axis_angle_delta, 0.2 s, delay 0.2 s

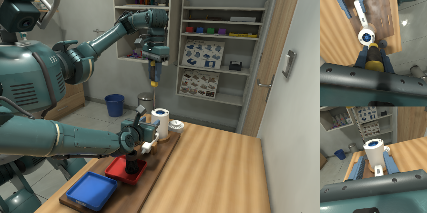R 439 158 155, -1 98 -17, 100 1 -1, 46. L 408 260 294, -1 0 -100, -86 51 1, 29. Base. Camera 691 -402 508, -32 84 -43, 93 37 3

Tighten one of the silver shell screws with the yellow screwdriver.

right position: 0.0 0.0 0.0
left position: 0.1 0.1 -0.6; rotation: 0.00 0.00 -1.00 35.6; gripper: 1.8
base: 0.0 0.0 0.0
